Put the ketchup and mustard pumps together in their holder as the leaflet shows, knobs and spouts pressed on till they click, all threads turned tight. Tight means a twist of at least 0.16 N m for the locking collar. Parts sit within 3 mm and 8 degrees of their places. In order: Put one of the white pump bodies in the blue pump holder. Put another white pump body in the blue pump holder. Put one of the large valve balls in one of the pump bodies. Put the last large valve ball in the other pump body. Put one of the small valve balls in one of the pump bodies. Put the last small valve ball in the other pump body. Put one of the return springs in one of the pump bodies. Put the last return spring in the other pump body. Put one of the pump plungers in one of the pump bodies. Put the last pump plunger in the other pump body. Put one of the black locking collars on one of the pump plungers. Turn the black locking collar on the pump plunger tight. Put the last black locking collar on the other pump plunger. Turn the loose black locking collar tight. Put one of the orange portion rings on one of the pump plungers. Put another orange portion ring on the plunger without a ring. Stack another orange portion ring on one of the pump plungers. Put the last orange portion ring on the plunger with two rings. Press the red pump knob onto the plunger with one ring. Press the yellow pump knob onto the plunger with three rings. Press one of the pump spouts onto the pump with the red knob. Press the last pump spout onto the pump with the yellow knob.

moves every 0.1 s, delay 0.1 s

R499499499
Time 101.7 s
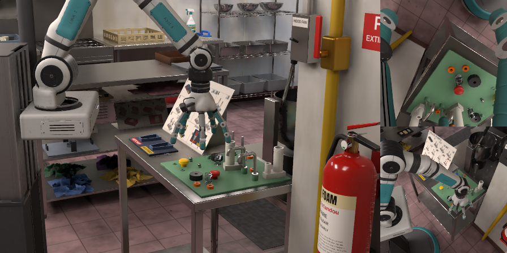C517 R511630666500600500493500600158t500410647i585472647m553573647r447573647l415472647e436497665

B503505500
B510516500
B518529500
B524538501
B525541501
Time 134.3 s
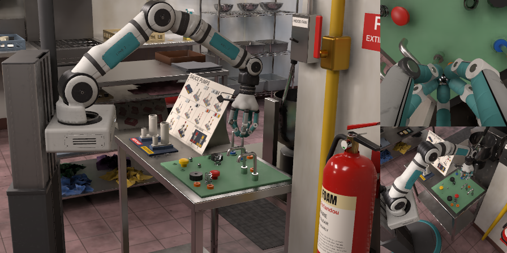C517 R547650745489599487593515533013t500485645i514495645m509512645r491511645l486495645e473538715

R460498541502498499500
R460499540502498499500
R461499540502499499500r506492494
R460499540502499499500
R460499541502499499500
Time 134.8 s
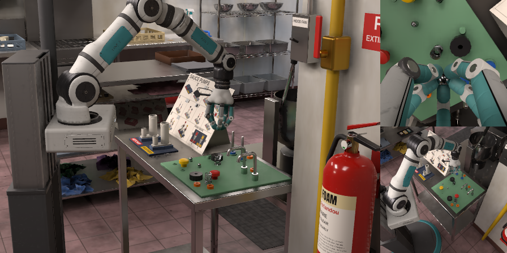C517 R526649767492599489593511536013t500485645i514495645m509512645r491511645l486495645e461532723

R460498540502499499500
R461498540503499499500
R460499540503499499500
R460499541503498499500
R461499541502498499500
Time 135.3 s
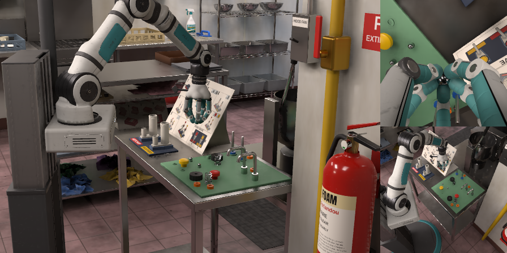C517 R505649789495600493592508538013t500485645i514495645m509512645r491511645l486495645e451530731

R461499540502499499500
R460499540502499499500
R460498540503499499500
R460498541503499499500
R460499540502498499500m492489492r505492495l513503492
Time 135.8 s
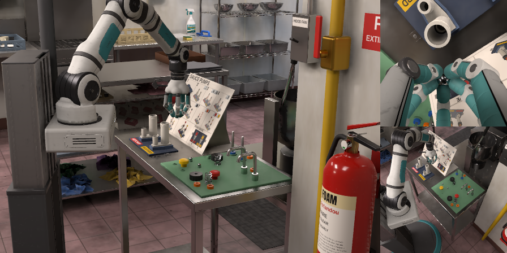C517 R484649812497600496591504541013t500485645i514495645m509512645r491511645l486495645e442531740

R461499540502498499500
R461500540503499499500
R460501540503499499500
R466505534502499499500
R477511523502499499500
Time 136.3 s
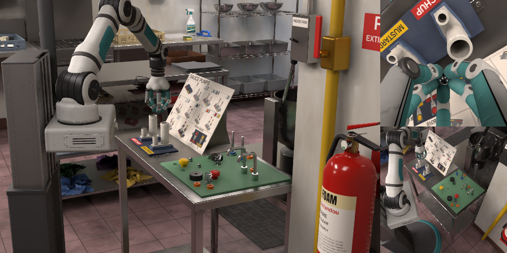C517 R464651833500600499590501543013t500485645i514495645m508511645r491511645l486495645e434537750

R488512512
R495505504
hold
hold
Rt500509495i491502495
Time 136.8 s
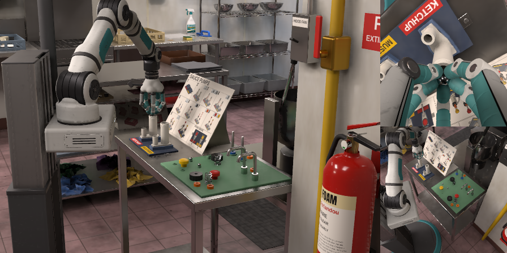C517 R461654837500600500590500543013t500485645i514495645m508511645r491511645l486495645e433540752

R500500499t500504498i495501498m496494496r503496498l507502497
R499502498t500499500i499500500m500499500r500499500l501500500
R499502498i501500500m500501500r500501500l499500500
Rm500501500r500501500
Rt500500499i501500499m500501499r499501499l499500499
Rt500499499m501501499
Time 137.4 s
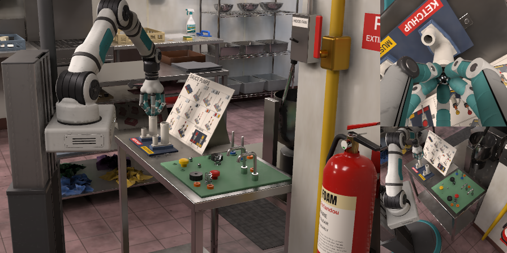C517 R461655837500600500590500543017t500483645i516495645m509513646r490513646l484495646e433540753

Rt500498500i502499500r499501500l498499500
Rm501501500r499501500l499499500
Rt500498501i502499501m502503501r498503501l497499501
R502497498t500498501i502499501r498503501
R507490495500501500500t500498501i502500501m502503501l497500501
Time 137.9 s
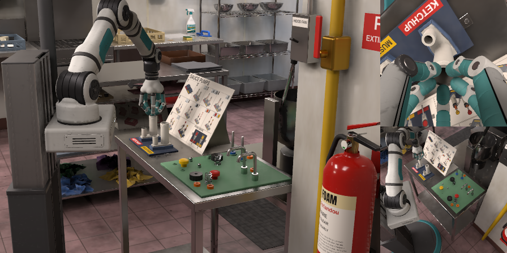C517 R461655837500600500590500543021t500481645i518494645m511515645r489515645l482494646e433540753

R516485489i502500501m501502501r499502501
R529487481499502501500
R540492475498503501500
R546496472498503501500t500499500
R545499469498503501500
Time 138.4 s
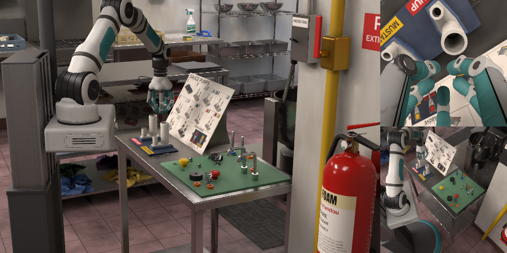C517 R476650828499600498592502540026t500479646i520494646m512517646r487517646l480494646e440537747

R542500466498503500500
R538499462498503500500
R534498459498504500500
R532498457499504501500
R529499454499503501500
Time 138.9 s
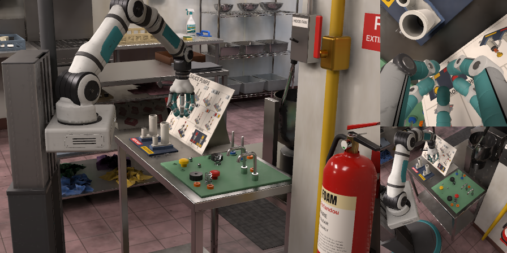C517 R497650809497600496594504534026t500478646i520494646m512517646r487517646l480494647e449534739

R528499453498503501500
R530499455498503500500
R534499459498503500500
R540499466498503501500
R545499474498503501500
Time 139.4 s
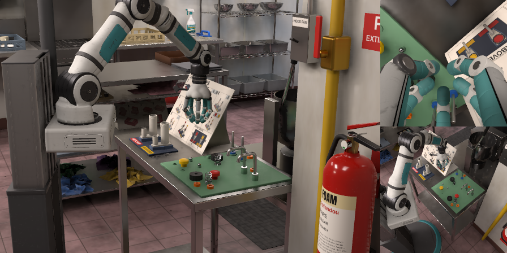C517 R514650786495600493596507529026t500478646i520494646m512517646r487517646l480494647e457532730

R549499483498503501500
R552499491498503500500
R553500496498503500500
R551502498499503501500
R548509499499503501500
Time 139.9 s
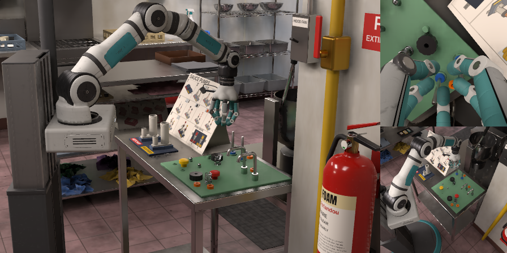C517 R542650780492599490597510523026t500478646i520494646m512517646r487517646l480494647e473549731

R543517499499503500500
R532528499499503500500
R521536499499503500500
R510534499499502500500
R503525499500502499500
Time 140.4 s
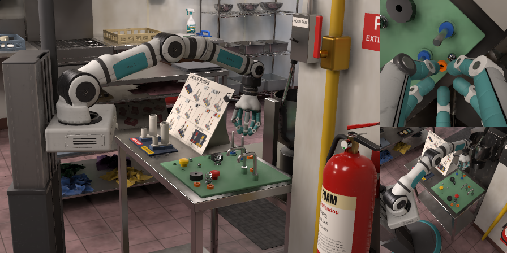C517 R560664780489599489598513517026t500478646i520494646m512517646r487517646l480494647e484575734

R500512499500501499500
hold
hold
hold
hold
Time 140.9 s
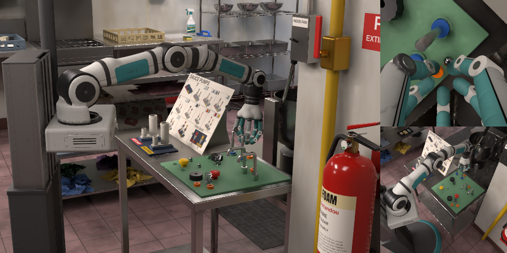C517 R560669780490599488598512516026t500478646i520494646m512517646r487517646l480494647e484577734

R499508499502500501500
R499517500504501503500
R499523499504501503500
R499523499
R498518499502500501500
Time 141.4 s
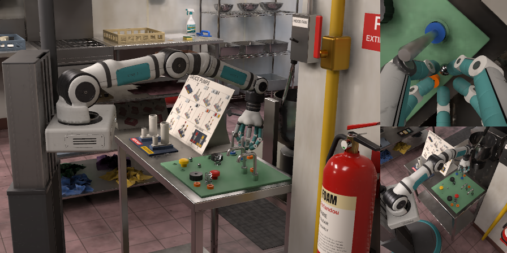C517 R560678780486599493598515516026t500478646i520494646m512517646r487517646l480494647e486584733

R498511499501500500500t500501500i499500500m500499500r501499500l502500500
R499506498t500504500i496501500m498496500r503496500l505501500
R499503498
Rt500504500i496501500m497497500r503496500l504501500
Rt500501500i499500499m499500500r501499499l502501499
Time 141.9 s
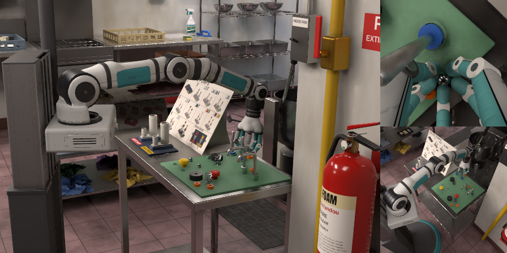C517 R560682780486599493598515516018t500482646i517495647m510514646r490513647l484495647e487587733

R498500499t500503498i495502497m497496497r504496497l506502497
Rt500507497i489504494m494492495r507491494l511504494
Rt500509495i486505492m492489492r509488492l514505491
hold
hold
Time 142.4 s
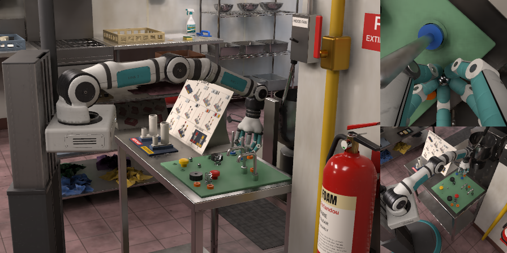C517 R560682780486599493598515516014t500485645i515495645m509512645r492512645l486496645e487587733

R498498499l513504493
hold
hold
hold
R499488498
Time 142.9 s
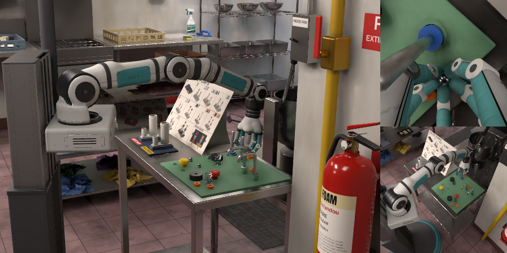C517 R560682780486599493598515516014t500485645i515495645m509512645r492512645l486495646e486586733

R499478498500499500500
R499472499501498499500
R498472499
R498467499501498499500
R497464498500497499500
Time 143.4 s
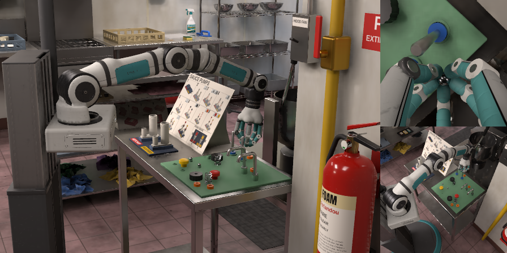C517 R560669780487599494597514519014t500485645i515495645m509512645r492512645l486495646e485575732

R490457499500497498500
R480455500501497498500
R466463501501496498500
R454477501501496499500
R447489502501496499500
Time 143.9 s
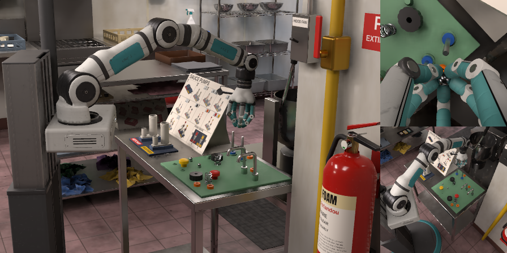C517 R547650781491599495596510526014t500485645i515495645m509512645r492511645l486495646e474550730

R444495503501496499500
R443498504501496499500
R444498506501497499500
R445499510501497499500
R446499514501496499500
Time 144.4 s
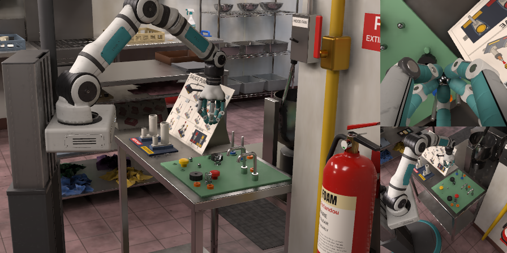C517 R518649784495600496595506532014t500485645i515495645m509512645r492511645l486495646e457532729

R448499519501496499500
R449499523502496498500i486504492m493491494r507490493l513504492
R450499526502496498500
R451498527502496499500
R452500528501496499500
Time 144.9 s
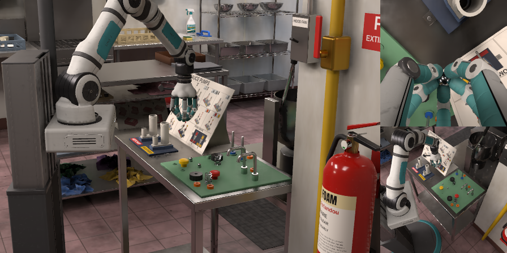C517 R491650797499600498592502539014t500485645i515495645m509512645r492511645l486495646e444526732

R454502527502496499500
R464507521
R477512512501498500500
R490510505
hold
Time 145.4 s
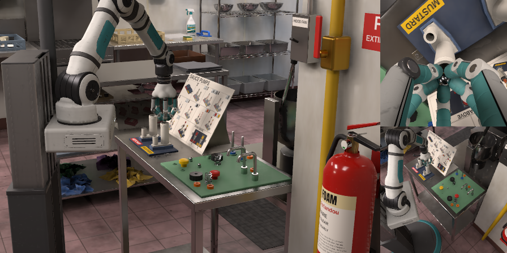C517 R475654807500600500590500544014t500485645i515495645m509512645r492511645l486495646e438527737

hold
hold
R499499499
hold
hold
R500499499
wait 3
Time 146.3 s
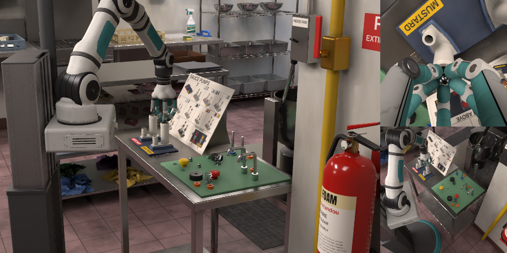C517 R475654807500600500590500544014t500485645i515495645m509512645r492511645l486495646e438527737

R500501499t500504498i492503496m496495497r504494496l507503496
R501503499t500501500i499500500m500499500r500499500l501500500
Rt500499500i501500500m500501500r500501500l499500500
Rm500501500r500501500
Rt500499499i501500499m500501499r500501499l499500499
Rm501501499r499501499
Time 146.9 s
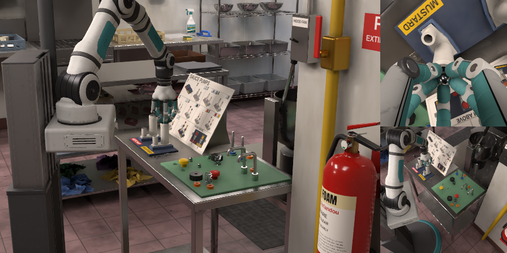C517 R476655807500600500590500544017t500483646i516495646m510513646r491513646l485495646e438528737

Rt500498500i502499500l498499500
Rm501501500r499501500
R500498498t500500501i500500501m500500501
R502490494t500500501i500500501m500501501r499501501l499499500
R506482487t500499500m501501501r499502501l499500500
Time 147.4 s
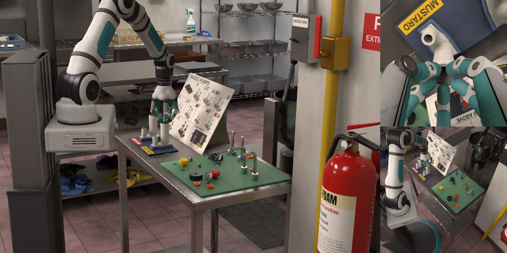C517 R476654807500600500590500544020t500482646i518494646m511515645r490514645l483494646e438527736

R516485472t500499500i501500500m501501501
R525494458m501501501r499501501l499500501
R528503452t500499501
R528509452
R527517454
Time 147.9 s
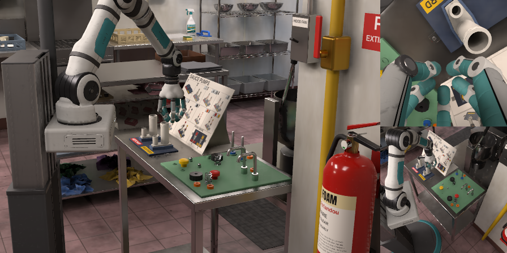C517 R487651789500600500590500544023t500480646i519494646m512516646r488516647l481494647e442522726

R526524456
R525529458500500499500
R523531460
R518526467
R513519475
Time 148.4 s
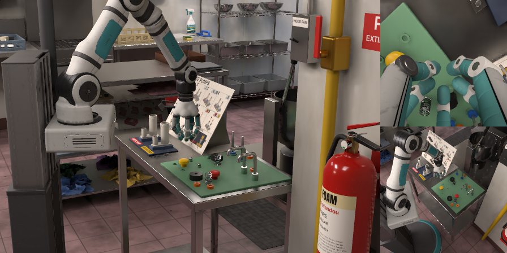C517 R501666767500600501590500544024t500480647i519494646m512516647r488516647l481494647e452525723

R507509486
hold
R499499499
hold
R499501499
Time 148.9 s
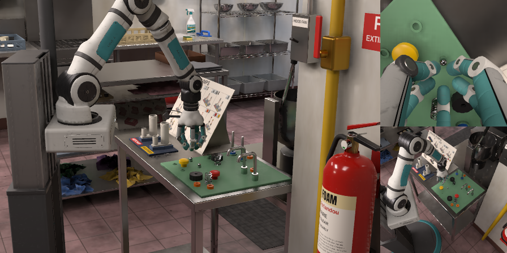C517 R503669762500600500590500544024t500480647i519494646m512516647r488516647l481494647e455526722

R499508499
R499516499
R499522499
R500523500t500502500i499500500m499499500r501499500l502501500
R499518499t500505500i496501500m497496500r503496500l505502500
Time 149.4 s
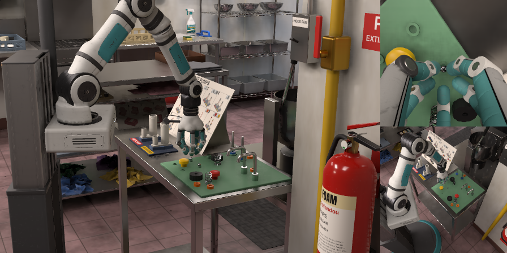C517 R503677762500600500590500544024t500480647i519494646m512516647r488516647l481494647e459531726

R499511499t500505500l505502500
R499505499t500505500i496501500m497496500r503496500l506502500
Rt500504500i495501500m497496500r503496500
Rt500503499i497501499m498497498r502497498l504501498
Rt500505496i493503495m495493495r505493495l509503494
